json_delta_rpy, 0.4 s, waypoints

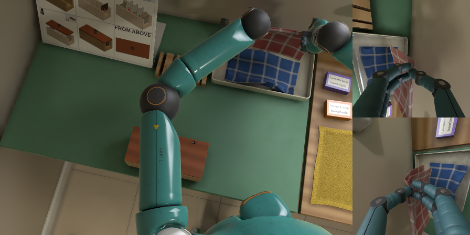R 683 -128 207, 53 -8 -84, -83 11 -54, 0, tips 0 -6 141, 12 9 145, -12 6 146. L 705 56 208, 54 -7 -84, 83 -10 55, 0, tips 0 3 141, 12 -8 146, -12 -8 145. Base. Camera 95 217 1121, 31 3 -95, 9 -100 -1

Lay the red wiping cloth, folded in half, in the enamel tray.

{"right": {"position": {"x": 56.3, "y": -5.9, "z": -38.8}, "rotation": {"roll": -1.1, "pitch": -8.3, "yaw": 0.5}, "thumb": {"thumb_x": 0.0, "thumb_y": 7.7, "thumb_z": -3.8}, "index": {"index_x": 0.0, "index_y": -7.8, "index_z": -4.0}, "middle": {"middle_x": 0.0, "middle_y": -9.9, "middle_z": -5.4}}, "left": {"position": {"x": 58.4, "y": -7.4, "z": -38.5}, "rotation": {"roll": -1.0, "pitch": -8.4, "yaw": 0.1}, "thumb": {"thumb_x": 0.0, "thumb_y": -7.1, "thumb_z": -3.3}, "index": {"index_x": 0.0, "index_y": 9.8, "index_z": -4.4}, "middle": {"middle_x": 0.0, "middle_y": 9.7, "middle_z": -4.3}}, "base": {"forward": 0.1, "left": 0.2, "turn_left": 0.0}}
